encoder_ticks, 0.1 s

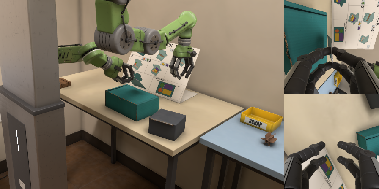R joints -7 6 61 38 132 132 -25, 570 -141 976, 0 0 -100, -96 29 0, 24, tips 19 -20 147, 18 20 147, -18 20 147, -18 -20 147. L joints -73 -40 32 110 96 100 39, 354 -4 975, 83 0 -56, 56 0 83, 0, tips 18 6 147, 18 -6 146, -18 -4 147, -18 8 146. Torso joints 798. Base. Camera -574 -964 1427, 68 63 -37, 70 -72 5
1972,2115,2743,2481,3546,3551,1767,24,19,-20,147,18,20,147,-18,20,147,-18,-20,147,1223,1594,2413,3305,3143,3183,2494,0,18,6,147,18,-6,146,-18,-4,147,-18,8,146,798,0,0,2048

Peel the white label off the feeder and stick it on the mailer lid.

1970,2054,2790,2482,3560,3532,1577,24,19,-20,147,18,20,147,-18,20,147,-18,-20,147,1222,1594,2414,3304,3141,3185,2494,1,18,-6,141,18,10,139,-18,12,139,-18,-7,139,798,0,0,2048
